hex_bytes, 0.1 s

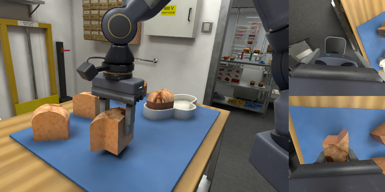R -52 206 383, 0 100 0, -90 0 43, 55. L 166 -36 81, 0 100 0, -39 0 92, 110. Base. Camera 281, 2 31 95, 100 -7 0

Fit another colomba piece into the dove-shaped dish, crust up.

7648097518137F89A786D7FB7FD7FE800800800000800800800
